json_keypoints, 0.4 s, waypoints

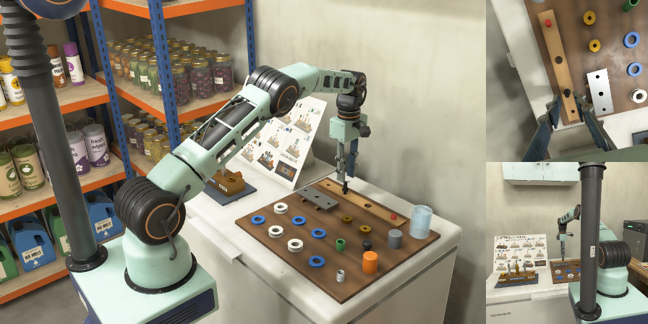R 692 98 94, 0 0 -100, -100 0 0, 31. Base. Camera -235 -722 784, 50 73 -46, 81 -59 -7
{"arm": {"points": [692.2, 97.6, 214.2, 717.6, 97.9, 94.1, 666.4, 97.8, 94.2]}, "base": [0.0, 0.0, 0.000]}

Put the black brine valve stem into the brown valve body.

{"arm": {"points": [692.6, 97.8, 182.5, 717.6, 97.8, 62.3, 666.4, 97.7, 62.6]}, "base": [0.3, -0.5, 0.000]}
